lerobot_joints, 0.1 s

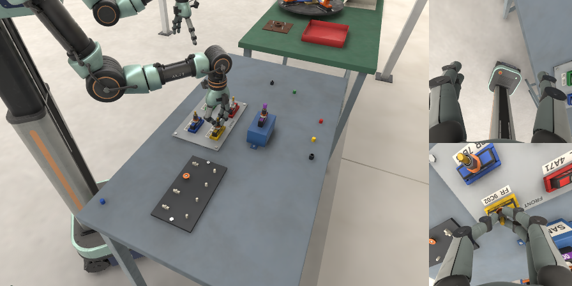R joints 12 -1 83 0 -95 -20, 486 -232 888, 0 0 -100, 94 35 0, 5, tips 0 -12 145, 12 11 147, -12 10 146. L joints 19 4 93 4 -111 109, 509 258 994, 0 0 -100, 31 -95 0, 126, tips 0 75 145, 12 -74 147, -12 -74 147. Torso joints 885. Base. Camera 231 -929 1512, 23 67 -70, 94 -33 0
{"right_j1.pos": 12.0, "right_j2.pos": -0.7, "right_j3.pos": 82.8, "right_j4.pos": -0.4, "right_j5.pos": -94.6, "right_j6.pos": -20.3, "right_grip.pos": 4, "right_thumb_x.pos": 0.0, "right_thumb_y.pos": -11.7, "right_thumb_z.pos": 145.1, "right_index_x.pos": 11.5, "right_index_y.pos": 10.6, "right_index_z.pos": 146.6, "right_middle_x.pos": -11.5, "right_middle_y.pos": 10.3, "right_middle_z.pos": 146.3, "left_j1.pos": 18.7, "left_j2.pos": 3.6, "left_j3.pos": 93.0, "left_j4.pos": 3.6, "left_j5.pos": -111.4, "left_j6.pos": 108.5, "left_grip.pos": 100, "left_thumb_x.pos": 0.0, "left_thumb_y.pos": 75.1, "left_thumb_z.pos": 145.5, "left_index_x.pos": 11.5, "left_index_y.pos": -74.1, "left_index_z.pos": 146.5, "left_middle_x.pos": -11.5, "left_middle_y.pos": -74.1, "left_middle_z.pos": 146.5, "t1.pos": 884.7, "forward.pos": 0.0, "left.pos": 0.0, "turn_left.pos": 0.0}

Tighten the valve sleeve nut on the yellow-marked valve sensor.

{"right_j1.pos": 12.0, "right_j2.pos": -0.9, "right_j3.pos": 82.8, "right_j4.pos": -0.7, "right_j5.pos": -94.5, "right_j6.pos": 7.7, "right_grip.pos": 0, "right_thumb_x.pos": 0.0, "right_thumb_y.pos": -2.8, "right_thumb_z.pos": 140.4, "right_index_x.pos": 11.5, "right_index_y.pos": 2.5, "right_index_z.pos": 143.5, "right_middle_x.pos": -11.5, "right_middle_y.pos": 4.4, "right_middle_z.pos": 143.3, "left_j1.pos": 18.7, "left_j2.pos": 3.6, "left_j3.pos": 93.0, "left_j4.pos": 3.6, "left_j5.pos": -111.4, "left_j6.pos": 108.5, "left_grip.pos": 100, "left_thumb_x.pos": 0.0, "left_thumb_y.pos": 75.2, "left_thumb_z.pos": 145.4, "left_index_x.pos": 11.5, "left_index_y.pos": -74.1, "left_index_z.pos": 146.5, "left_middle_x.pos": -11.5, "left_middle_y.pos": -74.1, "left_middle_z.pos": 146.5, "t1.pos": 884.7, "forward.pos": 0.1, "left.pos": 0.0, "turn_left.pos": 0.0}
